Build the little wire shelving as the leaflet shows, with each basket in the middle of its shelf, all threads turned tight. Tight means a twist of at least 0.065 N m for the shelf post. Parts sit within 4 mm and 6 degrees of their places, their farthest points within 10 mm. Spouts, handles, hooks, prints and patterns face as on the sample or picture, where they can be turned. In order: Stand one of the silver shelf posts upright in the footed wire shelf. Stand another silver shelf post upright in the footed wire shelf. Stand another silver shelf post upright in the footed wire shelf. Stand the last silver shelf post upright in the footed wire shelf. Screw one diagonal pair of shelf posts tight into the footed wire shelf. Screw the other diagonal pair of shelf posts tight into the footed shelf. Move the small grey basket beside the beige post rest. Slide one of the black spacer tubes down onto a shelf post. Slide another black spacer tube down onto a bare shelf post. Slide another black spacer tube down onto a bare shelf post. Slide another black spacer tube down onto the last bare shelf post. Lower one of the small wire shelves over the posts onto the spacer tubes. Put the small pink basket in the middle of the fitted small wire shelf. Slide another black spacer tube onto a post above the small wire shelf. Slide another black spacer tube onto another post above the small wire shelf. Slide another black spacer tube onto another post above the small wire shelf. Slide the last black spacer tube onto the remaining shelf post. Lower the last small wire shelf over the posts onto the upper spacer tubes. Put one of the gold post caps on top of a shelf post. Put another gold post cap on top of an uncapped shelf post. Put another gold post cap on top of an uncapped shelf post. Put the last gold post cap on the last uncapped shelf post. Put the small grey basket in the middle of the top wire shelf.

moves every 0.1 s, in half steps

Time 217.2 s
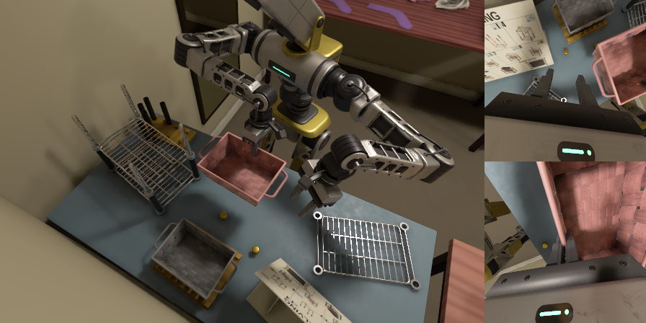C555 R503682385489598485443481420004e453621440 L529667328461591486468501595044e614648348

R454400515e479454543
R449402519500502500500e480456547
R444406522e479464550
R441410527499502502500
R437416533499502502500
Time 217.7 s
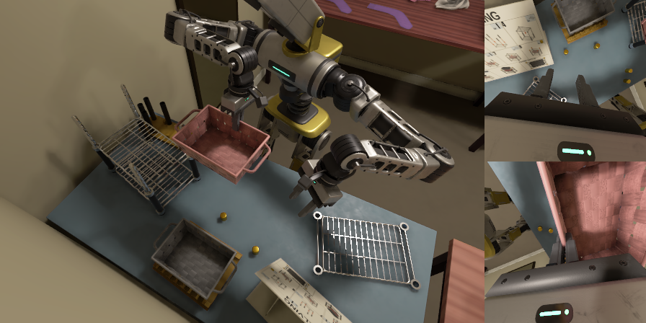C555 R490658390490598485442482420004e447610453 L529667328461591486468501595044e614648348

R431422536
R424430540500502500500
R419438544500504500500
R414448547e481482572
R413458552501502502500e485480579
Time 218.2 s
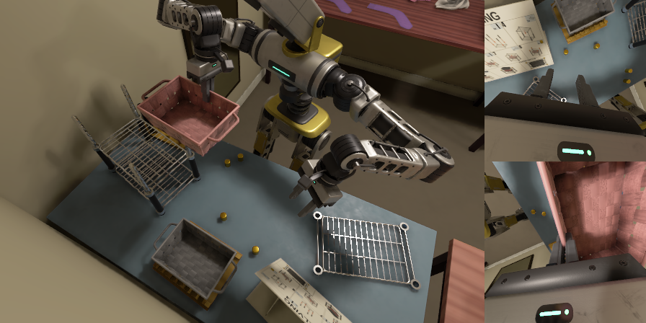C555 R466637402489598485441482422004e440606471 L529667328461591486468501595044e614648348

R410470555e485488579
R405484554501504502500e485500577
R403502553e482516569
R404518550e478530562
R407534547500502500500e477540559
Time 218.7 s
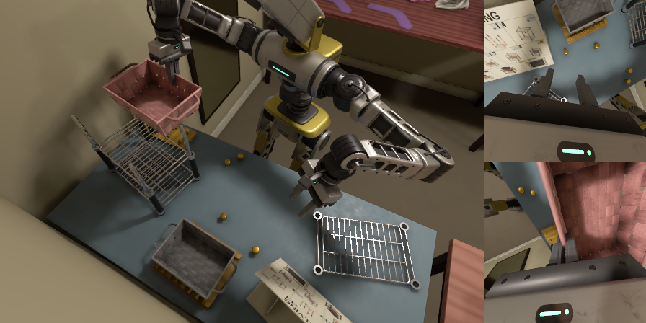C555 R440634417489598485439482423004e435609490 L529667328461591486468501595044e614648348

R412550540500504500500e479544552
R419566531e483544542
R427576523501502502500
R437586512499502502500
R446594501
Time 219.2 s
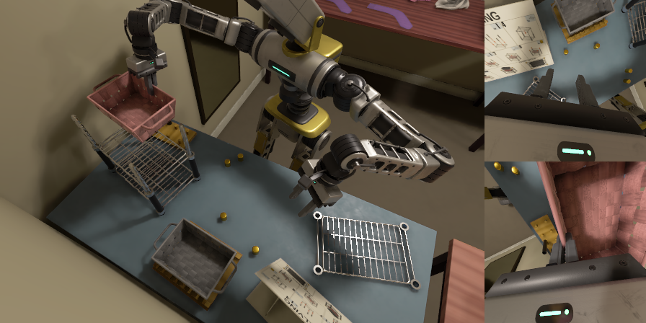C555 R419653425488598486437481424004e430621501 L529667328461591486468501595044e615647348

R458600491500502500500
R468602484
R478596481
R487584483
R495562489
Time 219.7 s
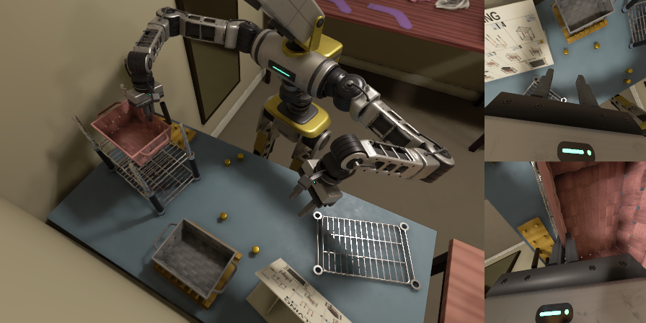C555 R410681421488598486437482425004e427633500 L529667328461591486468501595044e614647348

R500540494
R501518498
hold
hold
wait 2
R500498500499500502500
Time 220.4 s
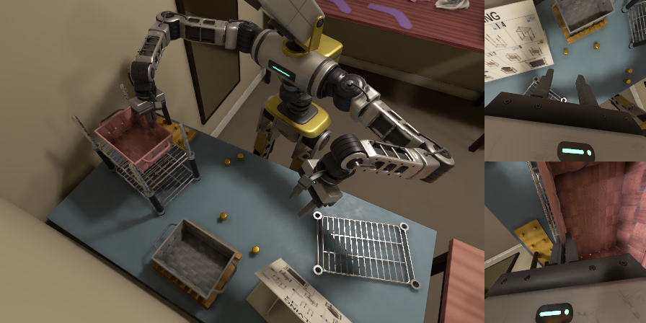C555 R410686420488598486437482425004e427635500 L529667328461591486468501595044e614648348

hold
hold
R499508498
R498516499498502501500
R498520499
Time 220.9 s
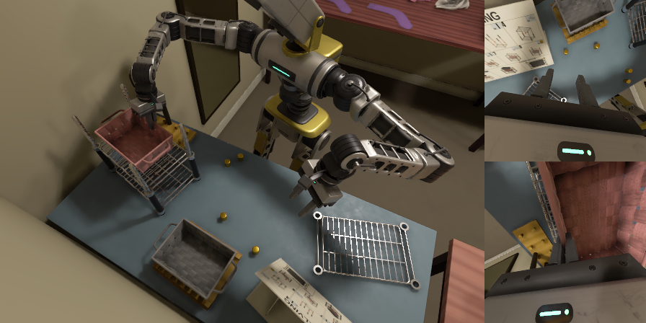C555 R410688420487598485436481425004e427636500 L529667328461591486468501595044e614648348

R500520500
R500520500
R500516500
R500510500
hold
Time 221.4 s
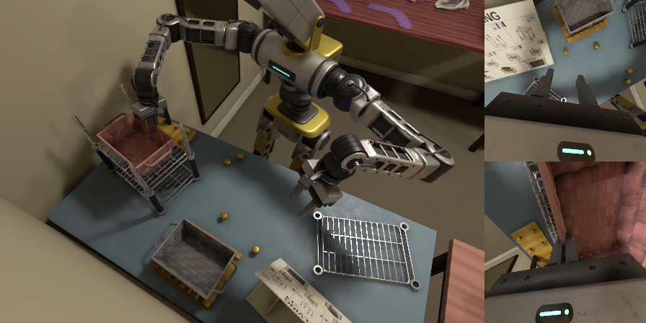C555 R410692420487598485436480426004e426637500 L529667328461591486468501595044e614647348

hold
hold
R500500500
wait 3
R500500500500500500522
hold
hold
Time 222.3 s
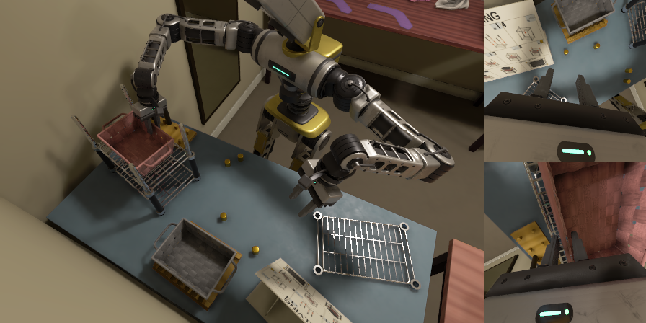C555 R410692420488598485436481426026e426637500 L529667328461591486468501595044e614648348

hold
hold
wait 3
R502486501
R504470505
R507452509
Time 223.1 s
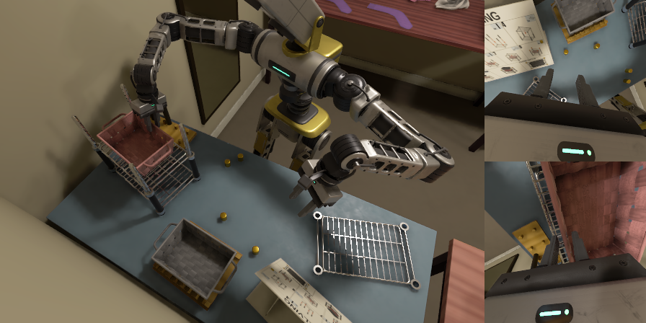C555 R410689420487598485436480426026e426636500 L529667328461591486468501595044e614647348

R508442512499500498500
R506450521495502495500
R502468535487502491507
R502494558481502485500
R505516576477498477500
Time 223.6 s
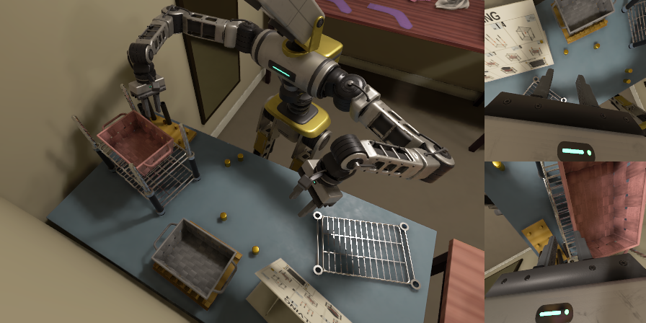C555 R412679431496597474433478429033e429636512 L529667328461591486468501595044e614648348

R506530588480492474500
R502534595486488473500
R496538597495486474500
R491540598502484477500
R484546596506482477500
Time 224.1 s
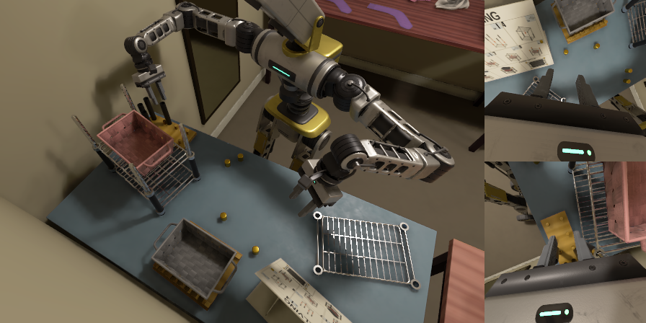C555 R411690458523592468438488422033e438643534 L529667328461591486468501595044e615647348

R478552590509482481500
R478554575508486485500
R482552559507490490500
R486544537507494494500
R492534517
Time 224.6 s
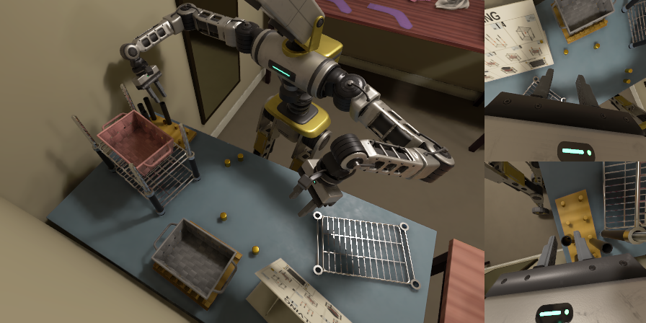C555 R406703474536590477446500416033e439645535 L529667328461591486468501595044e614647348

R497518505
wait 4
R500500500
hold
hold
R500516500
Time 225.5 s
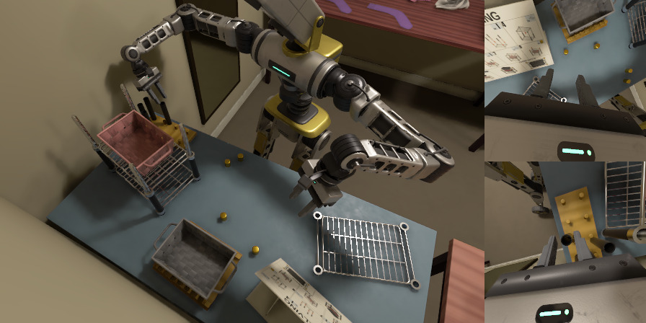C555 R405704474536591477446500416033e439646535 L529667328461591486468501595044e614647348

R500532500
R500538500
R498538501
R498532501
R501524502e495496497
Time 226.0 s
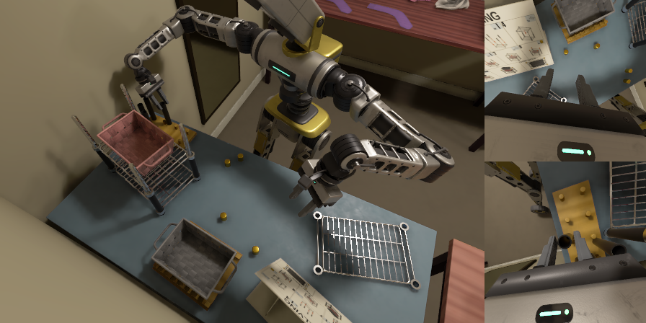C555 R405713474536591477446500416033e438647534 L529667328461591486468501595044e614648348

R500512500
hold
R500502500
R500500500500498500487
hold
